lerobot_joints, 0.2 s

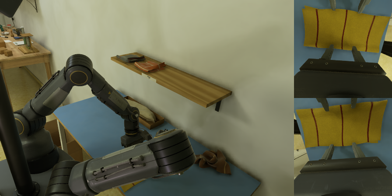R joints 38 43 43 111 -50 46 -53, 429 -183 32, 0 25 -97, 100 -2 0, 60. L joints -53 60 -36 98 -137 -40 85, 433 -65 32, -1 -25 -97, -100 2 0, 60. Torso joints 522. Base. Camera -75 -664 784, 60 64 -48, 75 -66 6
{"right_j1.pos": 37.5, "right_j2.pos": 43.2, "right_j3.pos": 42.6, "right_j4.pos": 111.2, "right_j5.pos": -49.7, "right_j6.pos": 45.7, "right_j7.pos": -53.2, "right_grip.pos": 55, "left_j1.pos": -53.4, "left_j2.pos": 59.6, "left_j3.pos": -35.8, "left_j4.pos": 98.0, "left_j5.pos": -137.1, "left_j6.pos": -40.1, "left_j7.pos": 85.1, "left_grip.pos": 55, "t1.pos": 522.5, "forward.pos": 0.0, "left.pos": 0.0, "turn_left.pos": 0.0}

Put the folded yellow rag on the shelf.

{"right_j1.pos": 35.5, "right_j2.pos": 44.9, "right_j3.pos": 40.7, "right_j4.pos": 112.2, "right_j5.pos": -53.5, "right_j6.pos": 43.2, "right_j7.pos": -48.2, "right_grip.pos": 55, "left_j1.pos": -53.1, "left_j2.pos": 61.8, "left_j3.pos": -34.6, "left_j4.pos": 97.0, "left_j5.pos": -136.5, "left_j6.pos": -38.5, "left_j7.pos": 84.1, "left_grip.pos": 55, "t1.pos": 521.8, "forward.pos": 0.0, "left.pos": -0.2, "turn_left.pos": 0.0}
